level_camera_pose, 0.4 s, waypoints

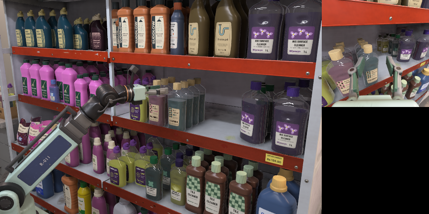R 0 232 1174, 88 0 48, 48 0 -88, 57. Base. Camera 1530, 0 25 97, 100 0 0
R500558544588500548548500412057 B500500500

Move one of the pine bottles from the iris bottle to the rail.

R497558538588500548548500412057
